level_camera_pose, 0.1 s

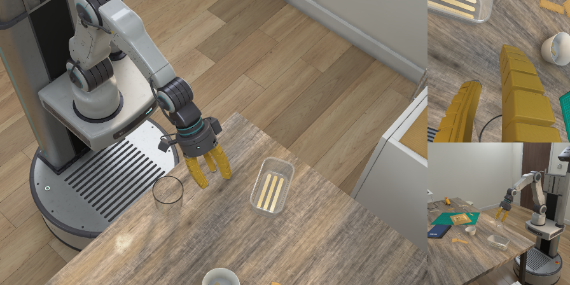R 45 1203 658, 40 83 -40, 10 -47 -88, 47. Camera 1352, 3 85 53, 100 -4 0
R511801415540583460510453412047

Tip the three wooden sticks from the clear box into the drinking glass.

R518807416544581460475468408046
